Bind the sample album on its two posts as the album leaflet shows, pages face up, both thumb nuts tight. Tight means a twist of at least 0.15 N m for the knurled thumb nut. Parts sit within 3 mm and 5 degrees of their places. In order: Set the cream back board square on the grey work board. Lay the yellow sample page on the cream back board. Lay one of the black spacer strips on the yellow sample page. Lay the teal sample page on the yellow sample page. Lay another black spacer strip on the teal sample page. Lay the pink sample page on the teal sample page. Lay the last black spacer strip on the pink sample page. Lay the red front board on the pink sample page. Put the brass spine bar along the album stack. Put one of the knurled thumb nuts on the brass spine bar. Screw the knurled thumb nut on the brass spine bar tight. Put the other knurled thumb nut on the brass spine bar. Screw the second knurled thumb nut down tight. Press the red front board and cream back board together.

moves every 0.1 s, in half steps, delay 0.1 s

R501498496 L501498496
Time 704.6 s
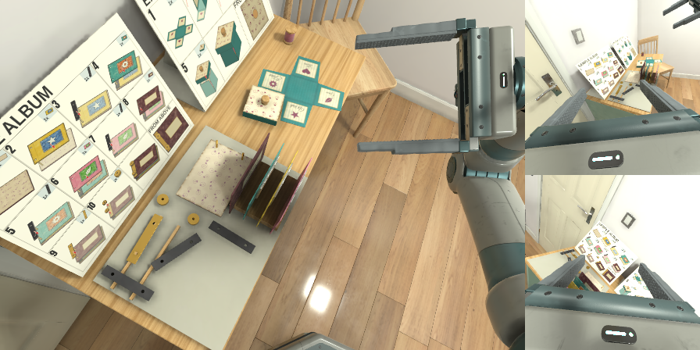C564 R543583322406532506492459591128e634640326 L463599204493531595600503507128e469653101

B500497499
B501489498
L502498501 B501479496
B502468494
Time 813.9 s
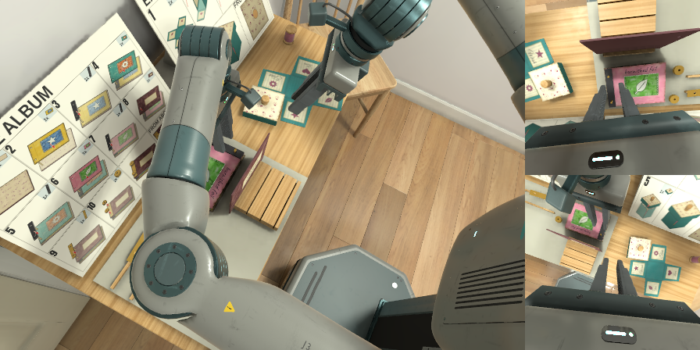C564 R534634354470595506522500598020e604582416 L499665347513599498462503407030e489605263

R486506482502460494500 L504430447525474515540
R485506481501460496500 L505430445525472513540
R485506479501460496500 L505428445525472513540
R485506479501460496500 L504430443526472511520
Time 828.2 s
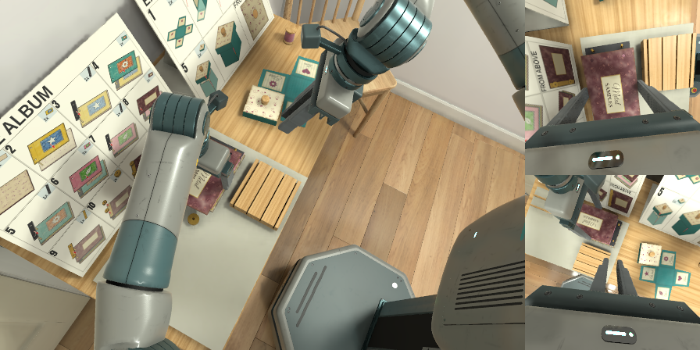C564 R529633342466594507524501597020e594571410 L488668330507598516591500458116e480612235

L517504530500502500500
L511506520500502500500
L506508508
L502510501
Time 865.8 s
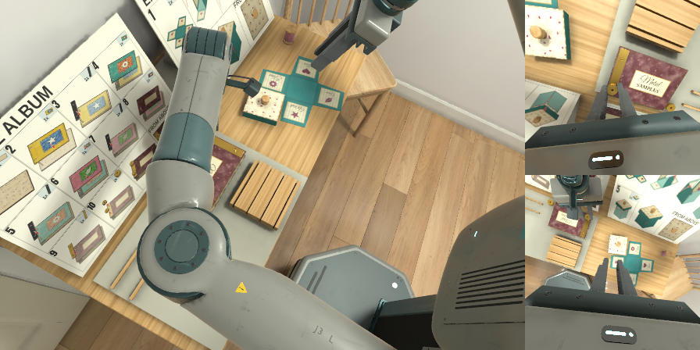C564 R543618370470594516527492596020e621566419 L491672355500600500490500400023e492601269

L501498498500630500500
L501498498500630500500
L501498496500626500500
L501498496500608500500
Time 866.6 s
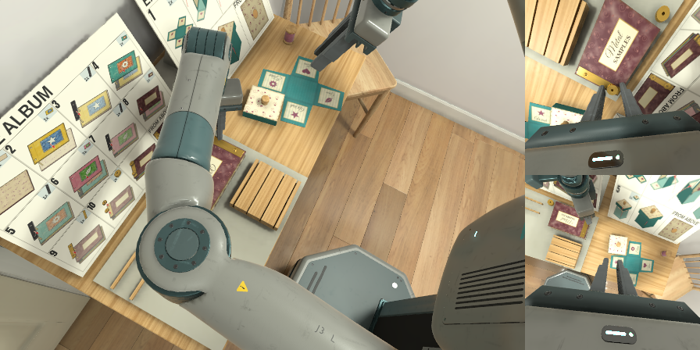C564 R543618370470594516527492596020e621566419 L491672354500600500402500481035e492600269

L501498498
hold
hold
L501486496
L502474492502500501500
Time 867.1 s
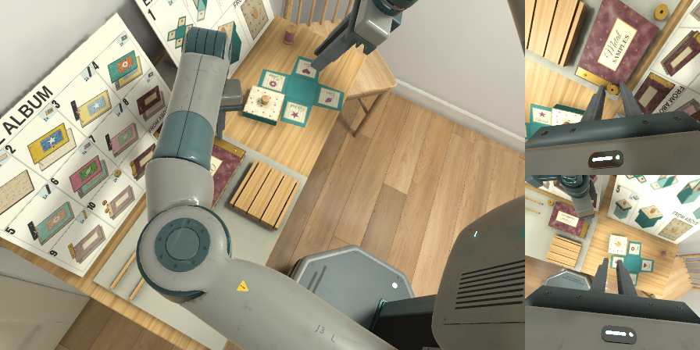C564 R543618370470594516527492596020e621566419 L490672355500600500402500482035e492600269

L502458484505498504500
R499498496500500500515 L501448473510494507500
R490506493501494496500 L502444465516490511500e466480436
R476518489502488492500 L502446457521486512465e462486423
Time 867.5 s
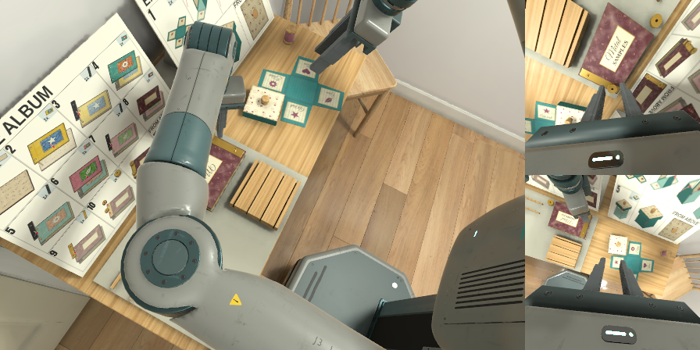C564 R542618370470594516527492596035e621566419 L491664352497600504402498480035e490596265

R455540483501478488500 L503454453525484513500
R435556480502470484500 L503462447527482514500
R422568476503466482500 L504476441527482514500
R416572474501464482500 L505484437528484512500
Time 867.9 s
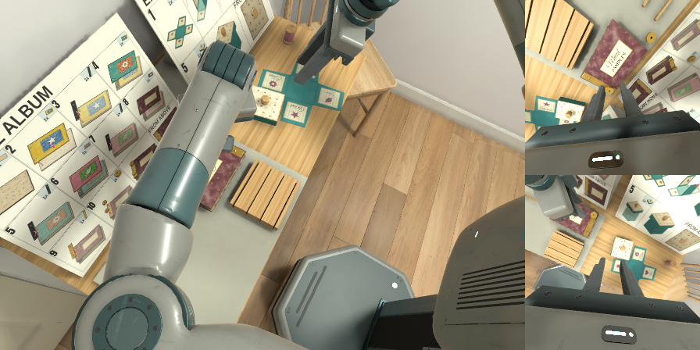C564 R534626367476596513512490599035e613569417 L491657343486597519405493469035e482593250

R414574474500464484500 L506490435528484512500
R412574473500464485500 L506494433530484513500
R412574473500464485500 L506502435530486511500
R412574473498464485500e409538454 L505512437528486510500
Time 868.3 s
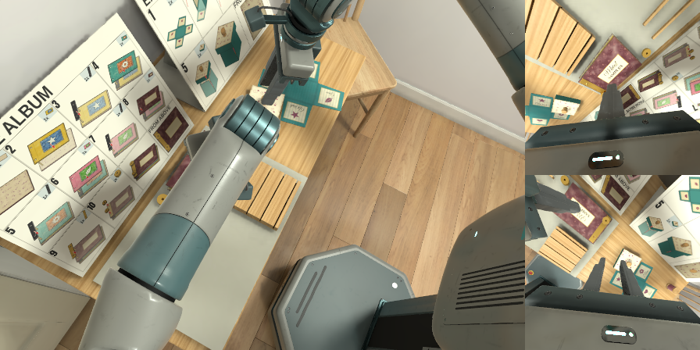C564 R518639363485598508488490599035e596576412 L492655332475591534410491458000e478595232

R412574473498464485500 L504524441529486508500
R411574475496464486500 L504532447531486509500
R415572476495462488500 L503534453531486509500
R421566478495464488500 L503534461531488509500
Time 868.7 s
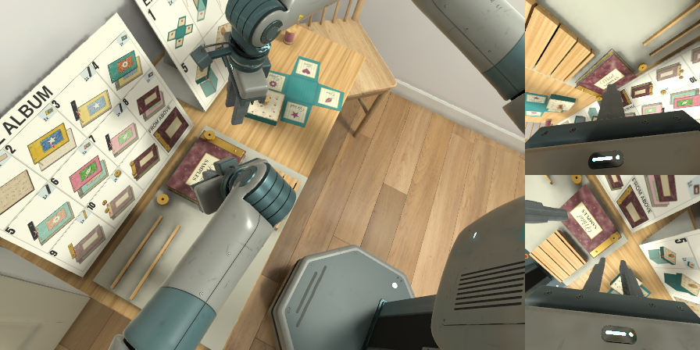C564 R502653358494600504466495594035e579583403 L492660322467581548414495449000e477604216

R437552480496468491500 L503528474527490508500
R456536486496472493500 L502522484521492506500
R477518493499464498500
R492506498500448500500
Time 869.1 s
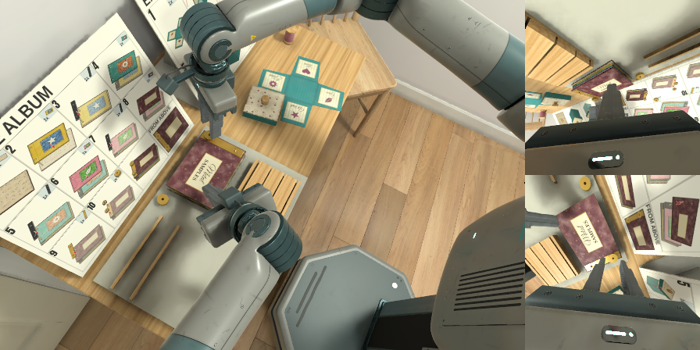C564 R491662355501600500447500585035e568590393 L492665317460571558418500443000e479615205

R500498500499418502500
R502498501499392502500
R502498501500378500500
R502498501500372500500
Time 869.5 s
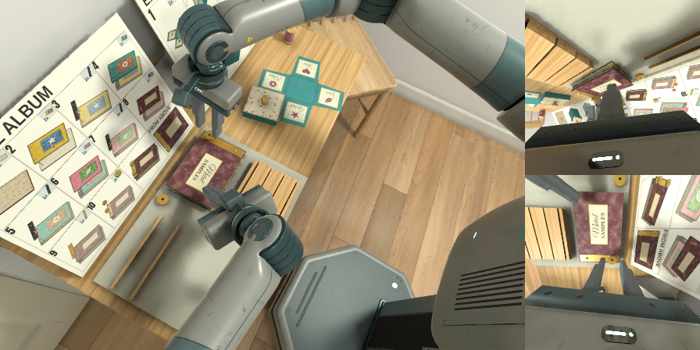C564 R490663355500600500411500546035e567591392 L492665317460571558418500443000e479617204

R502496499500370500500
R502498501500370500500
R502498501500370500500
R502498501500370500500
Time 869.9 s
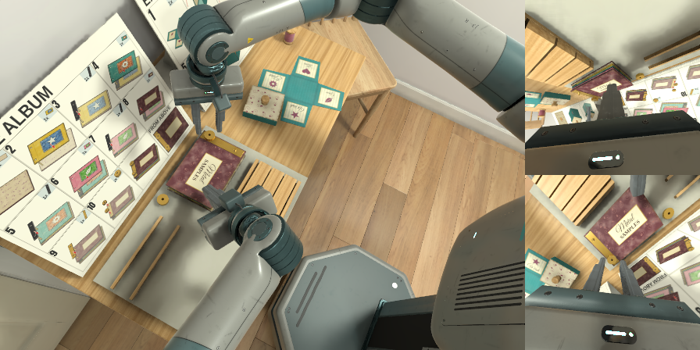C564 R490663355500600500405500468035e567591392 L492665317460571558418500443000e479617204

R502498499500370500500
R502498499500372500500
R504498501501372498500
R504498501501374498500
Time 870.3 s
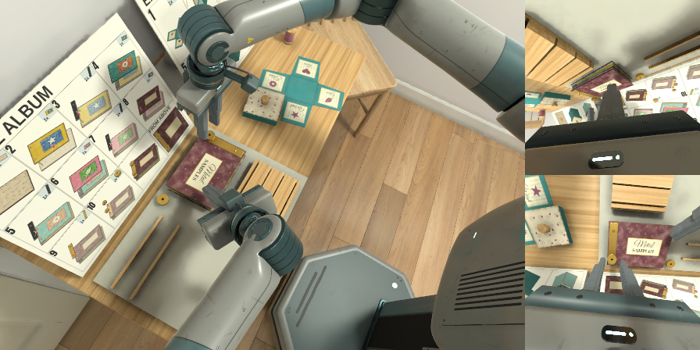C564 R490663355500600500457500410035e567592392 L492665317460571558418500443000e479617204

R502498499500392500500
R502500499500418500500e499500498
R502504501500452500500
R502508501500478500500
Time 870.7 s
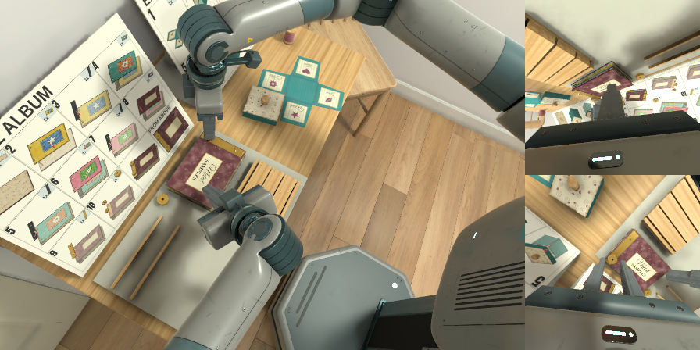C564 R490663355500600500519500402035e567592392 L492665317460571558418500443000e479617204

R502514499
R502514499
hold
R502502501
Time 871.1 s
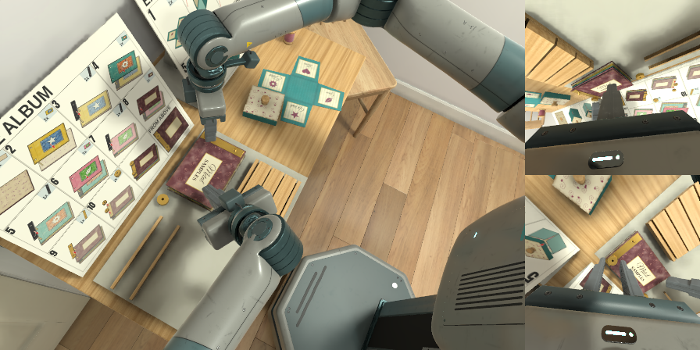C564 R490666355500600500524500403035e567593392 L492665317460571558418500443000e479616204

hold
hold
hold
hold
R502498499
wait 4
L504498501
hold
hold
hold
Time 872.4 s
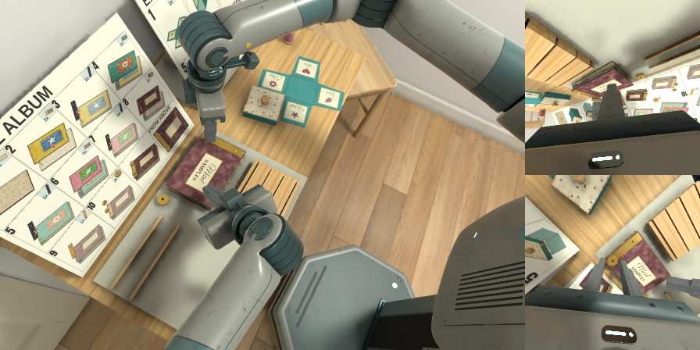C564 R490666355500600500524500403035e567594392 L492665318460571558418500443000e479617204

R502506501 L502510499
R504516501 L502522499
R504524499 L502532501
R502526499 L502532501
R502522501 L502524501
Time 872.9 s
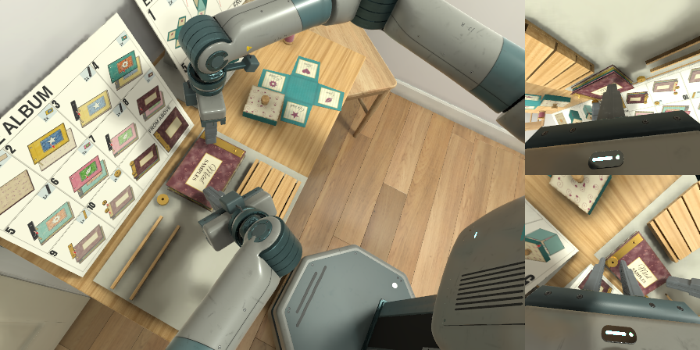C564 R490668355500600500524500403035e567595392 L493669317460571558418500443000e480619204

R502516501 L502516499
hold
hold
R502500501
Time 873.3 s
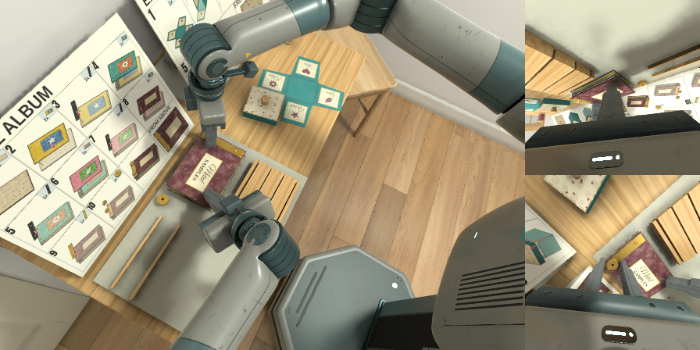C564 R491672355500600500524500403035e567597392 L493671318459570558418500443000e480621204

hold
hold
R502498501500492500500
R502498501500484500465
hold
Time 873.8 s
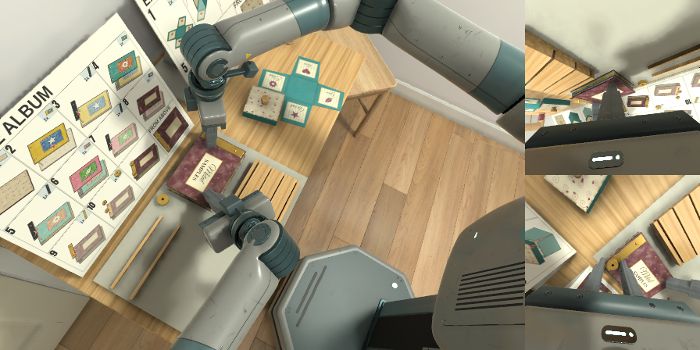C564 R491672355500600500526500404035e567597392 L493671318459570558418500443000e480621204

R502498501499492502500
hold
R502498501500502500500
R502498501500522500500
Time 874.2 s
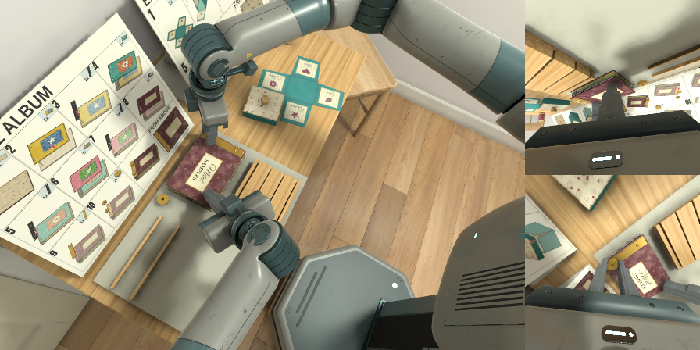C564 R491672355500600500531500405024e567597392 L493671318459570558418500443000e480621204

R502498499500548500500
R502498499500584500500
R502498499500610500500
R502498499500626500500
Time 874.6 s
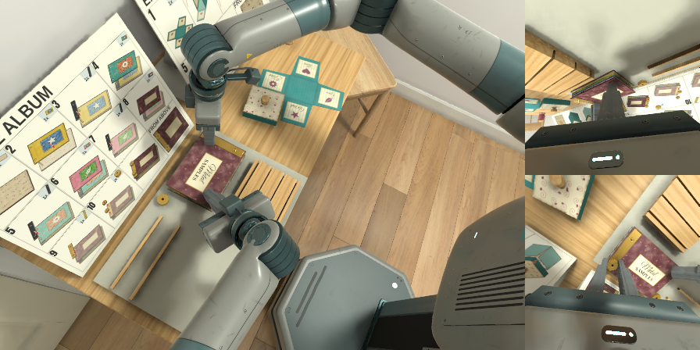C564 R491672355500600500496500400024e567597392 L492672318459570558418500443000e480621204

R502498499500632500500
R502498499500632500500e497496497
R502498499500632500500
R501498498500632500500
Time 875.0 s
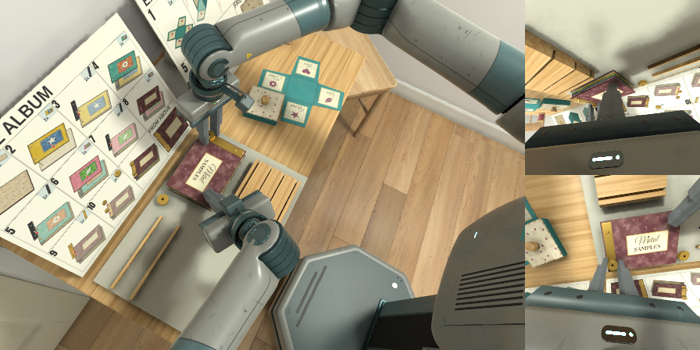C564 R491672355500600500425500434024e567598392 L493672318459570558418500443000e480621204

R501498498500634500500
R501498498500634500500
R502498499500632500500
R502498499500632500500
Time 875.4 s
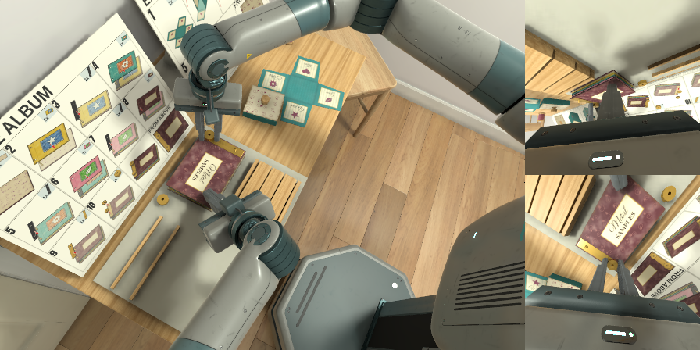C564 R491672355500600500401500511024e567597392 L492671318459570558418500443000e480621204

R502498499500632500500
R502498501500634500500
R502498501500634500500
R502498501500632500500
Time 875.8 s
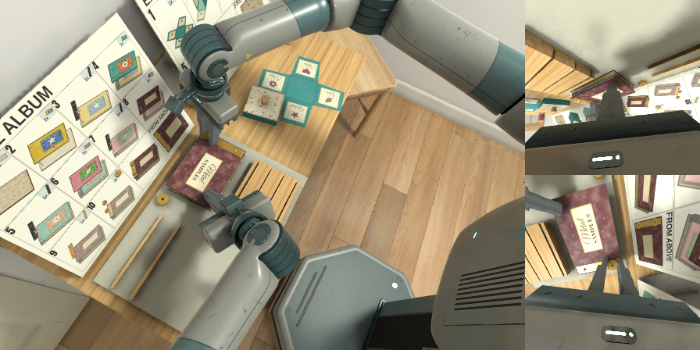C564 R491672355500600500440500580023e567598392 L492671318459570558418500443000e480621204

R500498500500632500500
R500498500500632500500
R500498500500634500500
R502498501500634500500
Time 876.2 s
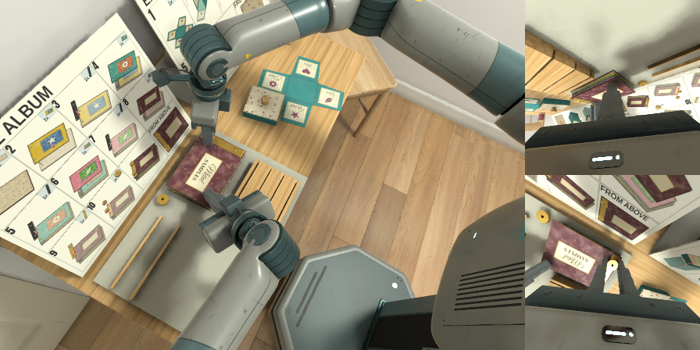C564 R491672355500600500519500598023e567599392 L492671318459570558418500443000e480621204

R502498501500634500500
R502498501500632500500e497500497
R502498501500632500500
R502498501502632501500
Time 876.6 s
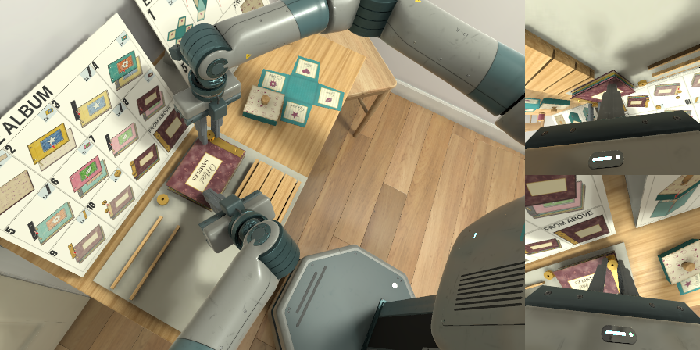C564 R490672355500600500585500553023e567599392 L492671318459570558418500443000e480621204

R502498501500632500500
R502498501500634500500
R502496501500630500500
R502496501500610500500
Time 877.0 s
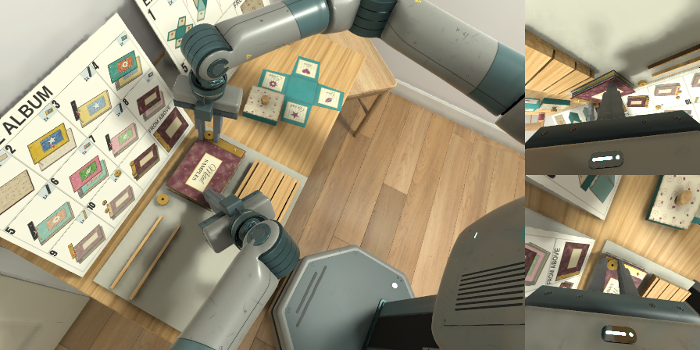C564 R490672355500600500596500473023e567600392 L492671318459570558418500443000e480621204

R502496501500584500511
R502496501500550500500
R502498499
hold
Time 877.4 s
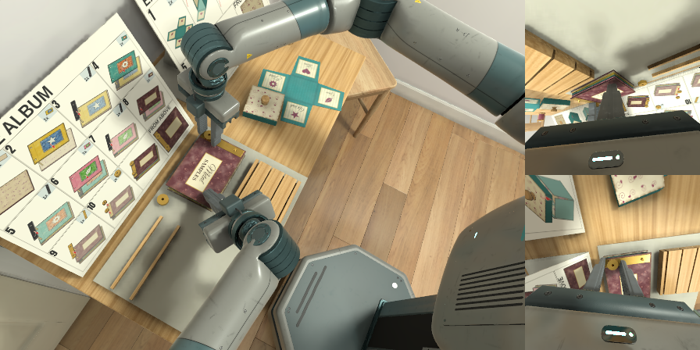C564 R490672355500600500573500432034e567600392 L492671318459570558418500443000e480621204

hold
hold
R502498501500476500500
R502498501500450500500
R502498501500416500500
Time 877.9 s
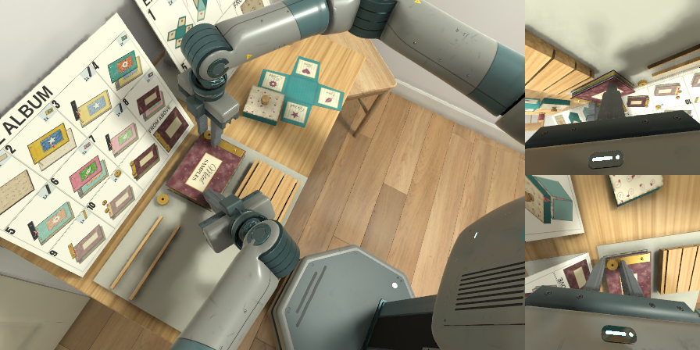C564 R490672355500600500575500433034e567600392 L492671318459570558418500443000e480621204

R502498499500390500500
R502498499500374500500
R502498499500368500500
R502500501500368500500
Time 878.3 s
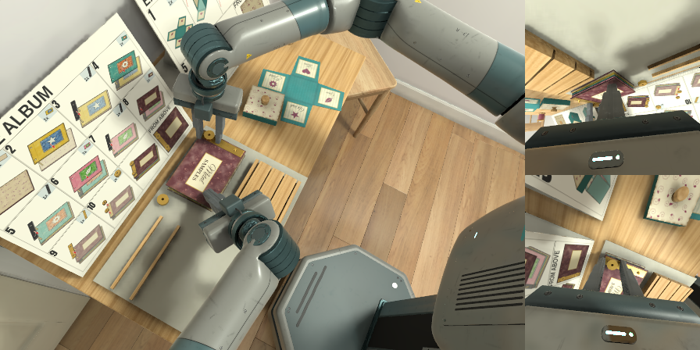C564 R491672355500600500599500489034e567600392 L492671318459570558418500443000e480621204

R502500501500368500500
R502500501500368500500
R500498500499368502500e500492500
R500498500499368502500
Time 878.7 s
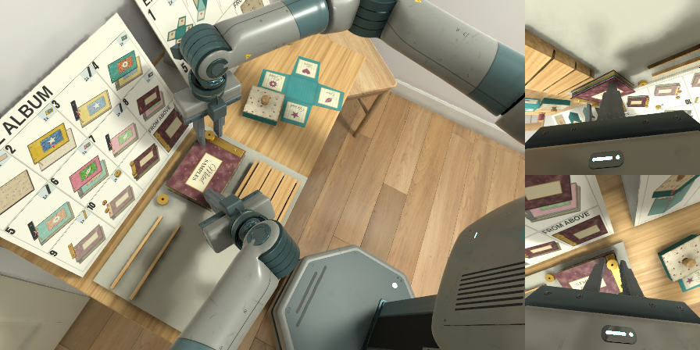C564 R491672355501600500576500565034e567600392 L492671318459570558418500443000e480621204

R502498501499368502500
R502498499500366500500
R502498501500366500500
R502498501500368500500
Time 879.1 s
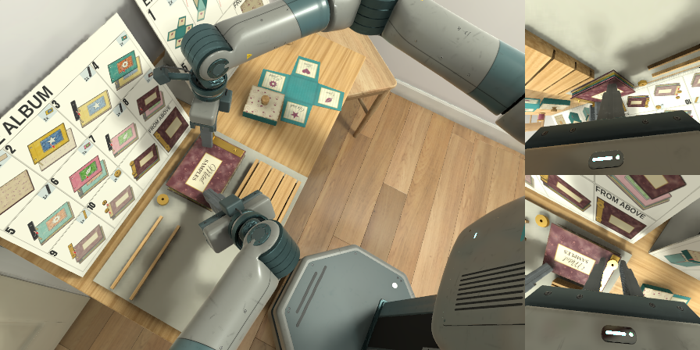C564 R491672355500600500503500600034e567598392 L492671318459570558418500443000e480621204

R502498501500368500500
R502498499500368500500
R502498499500366500500
R502498499500368500500
